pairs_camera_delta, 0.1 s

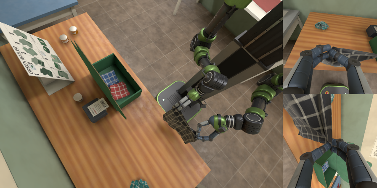R 190 76 720, -72 62 30, -35 4 -94, 0, tips 0 -5 144, 12 6 146, -12 7 146. L 298 218 685, -71 62 33, -60 -78 19, 0, tips 0 5 142, 12 -6 145, -12 -7 145. Base. Camera 934, 12 -32 -94

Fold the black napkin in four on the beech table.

R: position x=+9 y=-38 z=+22 rotation rx=-0.7 ry=-0.8 rz=+0.2 thumb thumb_x=+0 thumb_y=+5 thumb_z=-2 index index_x=+0 index_y=-5 index_z=-2 middle middle_x=+0 middle_y=-4 middle_z=-1 | L: position x=+9 y=-38 z=+22 rotation rx=+5.1 ry=+6.6 rz=-1.6 thumb thumb_x=+0 thumb_y=-9 thumb_z=-4 index index_x=+0 index_y=+7 index_z=-3 middle middle_x=+0 middle_y=+9 middle_z=-4 | base forward=+0 left=+0 turn_left=+0.0
